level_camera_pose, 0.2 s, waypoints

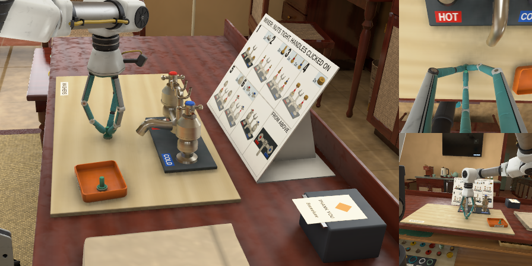R -189 589 1156, 0 100 0, -28 0 -96, 6, tips 0 -7 200, 9 5 199, -8 6 200. Base. Camera 626, 3 45 89, 100 -6 0
R453647539500600500472500404006t500500500i500500500m500500500 B500500500

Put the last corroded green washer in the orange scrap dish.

R453643535500600500472500404000t500505498i492496497m508495497
